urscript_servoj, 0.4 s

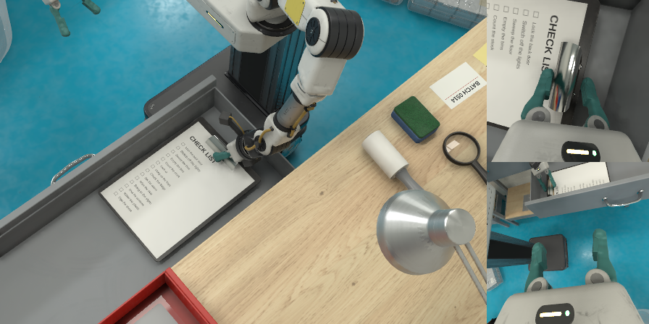R joints 11 24 5 115 -129 -66 -134, 415 -72 989, -9 75 -65, 99 10 -1, 72. L joints 70 56 21 124 -157 -23 -171, 290 298 758, 18 -50 -85, -98 1 -21, 42. Torso joints 645. Camera 814 800 2180, -34 -29 -90, -75 66 7
servoj([0.1917, 0.4140, 0.0946, 2.0100, -2.2454, -1.1557, -2.3393]) # right
rq_move(0) # right
servoj([1.2284, 0.9694, 0.3604, 2.1657, -2.7486, -0.4032, -2.9924]) # left
rq_move(106) # left
set_torso([0.645])

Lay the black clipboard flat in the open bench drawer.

servoj([1.1946, 0.9942, 0.3504, 2.1717, -2.7486, -0.3708, -2.9840]) # left
rq_move(53) # left
